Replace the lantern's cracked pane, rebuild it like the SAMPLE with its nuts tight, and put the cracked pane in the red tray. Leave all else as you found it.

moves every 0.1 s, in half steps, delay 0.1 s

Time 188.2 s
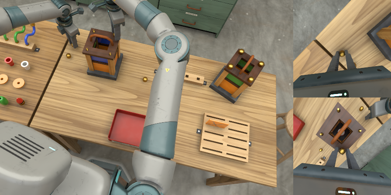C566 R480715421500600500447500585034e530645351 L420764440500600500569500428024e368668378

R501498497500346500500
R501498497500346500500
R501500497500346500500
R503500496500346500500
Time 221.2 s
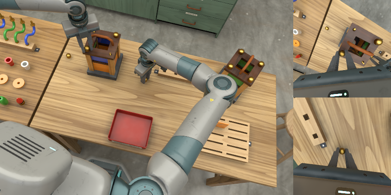C566 R517764391500600500436500423024e575674332 L450715400500600500595500530024e371629372

L499498498500654500500e496532509
L499498498500654500500
L499498498500654500500
L499498498500656500500e497528508
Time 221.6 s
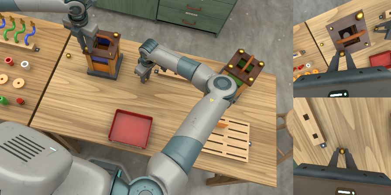C566 R517764391500600500436500423024e575674332 L450715400500600500581500441024e370636374

L501498497500656500500
L501498497500656500500
L501498497500654500500e499528507
L499498498500654500500
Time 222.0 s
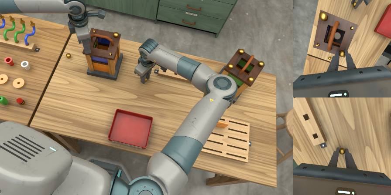C566 R517764391500600500436500423024e575674332 L450716400500600500520500402024e369639375

L499498498500654500500e498524505
L498498496500656500500
L498498496500656500500e500522504
L498498496500656500500
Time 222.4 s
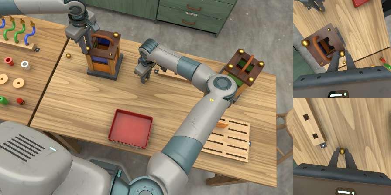C566 R517764391500600500436500423024e575674332 L450716400500600500433500426024e368643376

L499498498500654500500e500522504
L499498498500654500500
L501498497500654500500e504516504
L501498497500656500500
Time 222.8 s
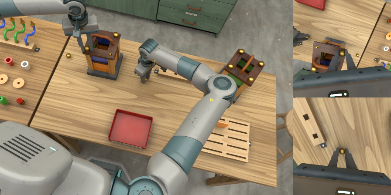C566 R517764391500600500436500423024e575674332 L450716400500600500401500489024e368646376

L499498498500656500500
L499498498500650500500e502518504
L499498498500610500500
L498500496500566500500
